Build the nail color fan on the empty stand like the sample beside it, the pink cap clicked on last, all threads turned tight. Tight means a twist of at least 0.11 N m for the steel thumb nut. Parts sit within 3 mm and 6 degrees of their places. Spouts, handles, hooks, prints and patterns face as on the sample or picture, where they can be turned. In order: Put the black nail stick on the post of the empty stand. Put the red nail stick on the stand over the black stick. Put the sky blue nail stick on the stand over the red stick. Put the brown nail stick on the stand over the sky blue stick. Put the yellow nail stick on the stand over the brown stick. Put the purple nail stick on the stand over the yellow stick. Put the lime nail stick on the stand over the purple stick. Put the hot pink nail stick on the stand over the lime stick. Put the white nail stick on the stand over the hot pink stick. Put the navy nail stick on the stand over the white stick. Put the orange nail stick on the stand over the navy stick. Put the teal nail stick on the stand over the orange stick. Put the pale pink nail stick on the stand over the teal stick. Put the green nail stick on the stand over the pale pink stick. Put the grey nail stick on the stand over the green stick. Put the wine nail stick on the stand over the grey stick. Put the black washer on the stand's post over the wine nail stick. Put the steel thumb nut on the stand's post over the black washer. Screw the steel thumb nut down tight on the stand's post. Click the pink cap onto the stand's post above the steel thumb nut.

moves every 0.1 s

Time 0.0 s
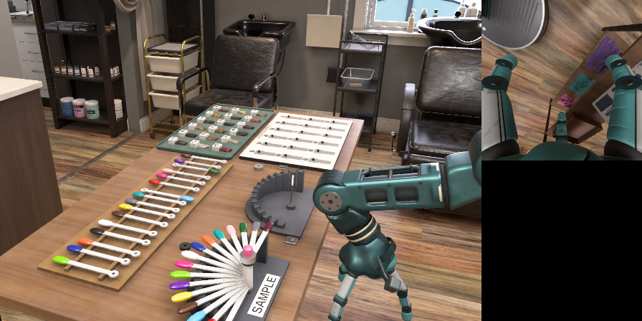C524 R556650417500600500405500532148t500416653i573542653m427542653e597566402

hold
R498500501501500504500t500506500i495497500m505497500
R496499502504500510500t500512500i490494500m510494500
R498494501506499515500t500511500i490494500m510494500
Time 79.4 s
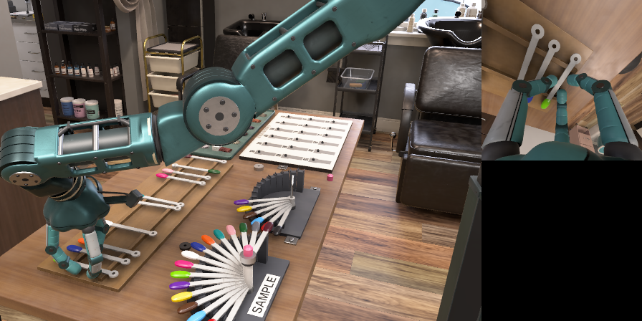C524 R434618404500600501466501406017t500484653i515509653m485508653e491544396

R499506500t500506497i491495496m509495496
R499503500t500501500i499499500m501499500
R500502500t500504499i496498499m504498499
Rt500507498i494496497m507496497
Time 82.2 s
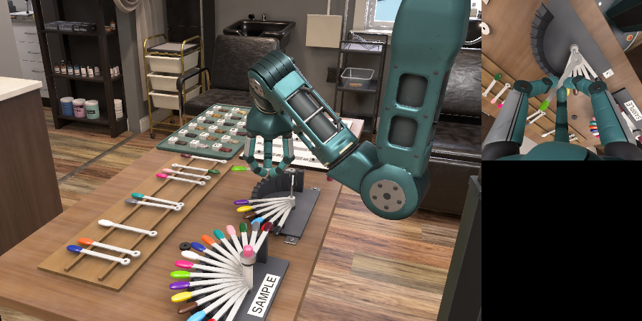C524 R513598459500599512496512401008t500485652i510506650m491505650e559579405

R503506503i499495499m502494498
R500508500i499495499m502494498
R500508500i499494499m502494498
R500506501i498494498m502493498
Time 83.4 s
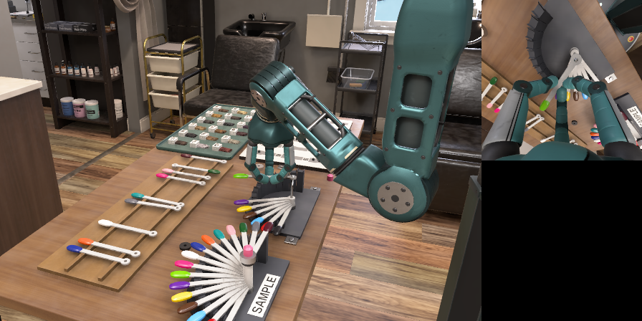C524 R514602459501599512496512401007t500484652i509505650m491505650e562579403

hold
hold
R500504500
R500509499
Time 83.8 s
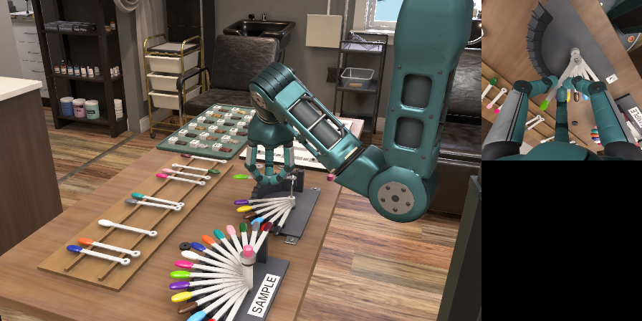C524 R514604460501599512496512401007t500484653i509505650m492505650e562579403

R500516499500500501500i495497498m505496497
R500521500500499502500
R501519500
R500513500501500501500
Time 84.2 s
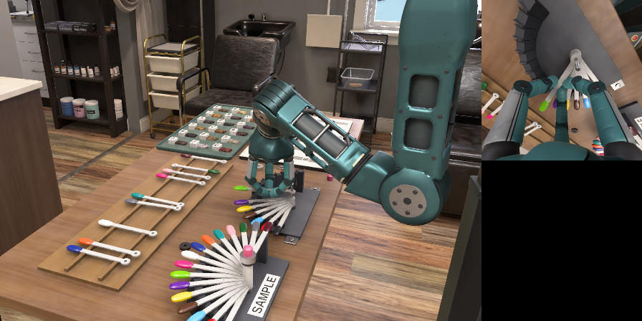C524 R514611459499599512497512401007t500484653i509505651m492505650e565578401

hold
R500502500
R500500500
Ri496496497m505496497
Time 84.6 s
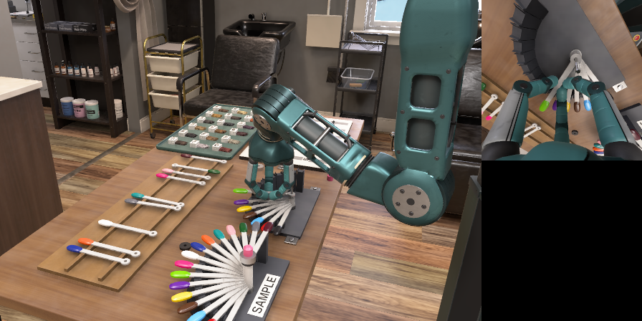C524 R514612459499599513496513401007t500484653i509505650m492505650e566578400

Rt500508497i497497498m504497498
R502500500t500503499i499499499m501499499
R503500499t500499500i501500500m499500500
R503500499i501501500m499501500
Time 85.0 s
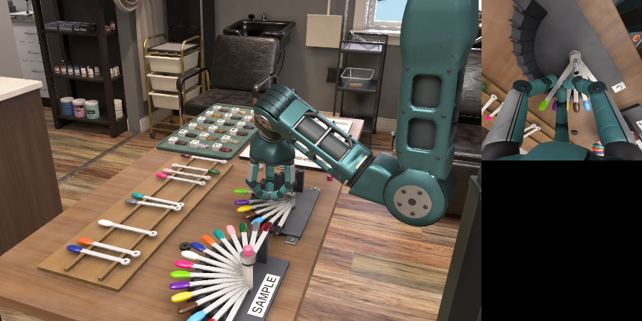C524 R514612459498599513496513401009t500482653i509505650m491505650e567578400

Rt500499499i502501500m498501500
Rt500498499i503502500m498501500
Rt500495500i507504501m494503501
Rt500495500i508505502m493504502
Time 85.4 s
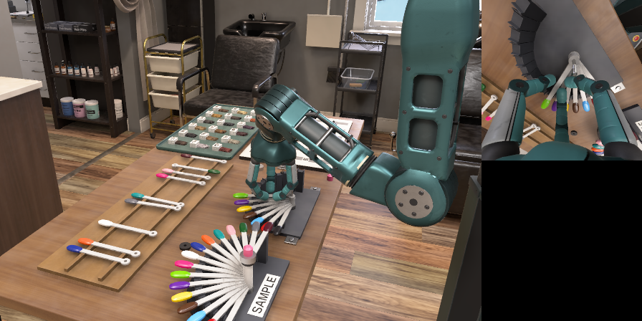C524 R515612459499599513496513401018t500478653i513508651m487507651e567578399

Rt500498500m493504502
Rt500501500i505503502m494503502
R500497500t500496500i509505502m489506502
R500491500i511506502m488507502
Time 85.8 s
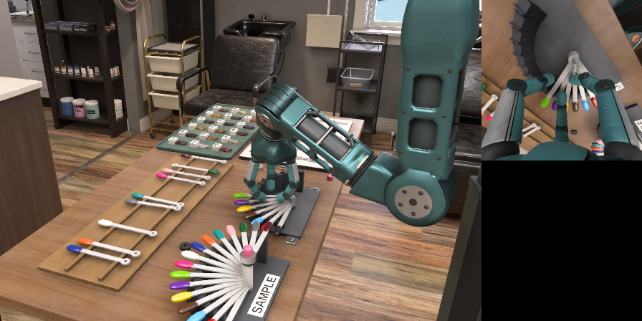C524 R515611459499599513496513401033t500475653i521512653m479512653e567578400

R491487505499502500500i506504501m492505501
R479485512498504500500i501500500m499501500
R466488519497506500500i498499499m502499499
R456494525497508500500
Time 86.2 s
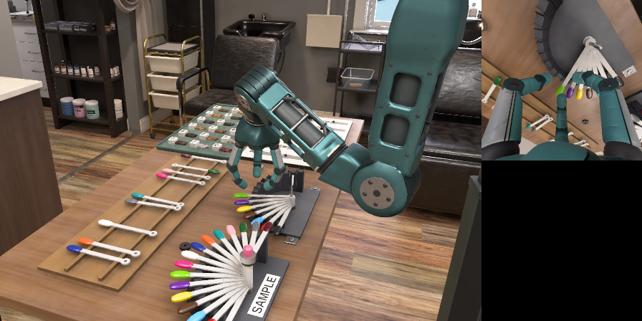C524 R505606465499599510490510401039t500473653i524514653m475514653e556579407

R450498529497509500500
R449500529496510500500
R450501529496510500500
R451504529497509501500
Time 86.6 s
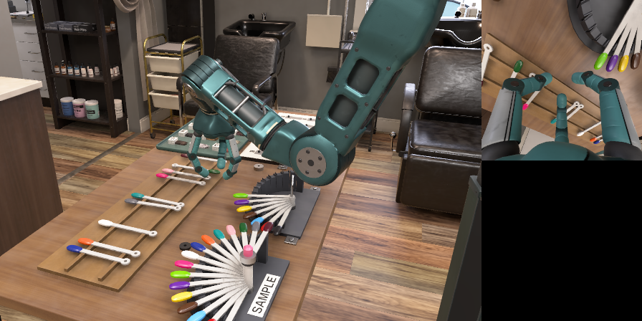C524 R483606477501600505476505403039t500473653i524514652m476514652e533573422

R452506528497509501500
R454508527497509501500
R463511521498507501500
R477514513499504501500
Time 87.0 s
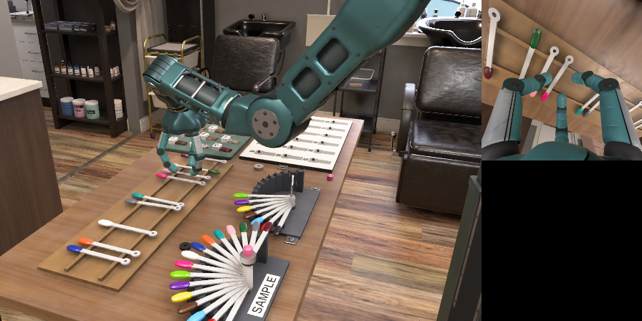C524 R466610487501600500465501406039t500473653i524514652m476514652e515561433

R489514505
R497510501500501500500
R500506500
R501503500
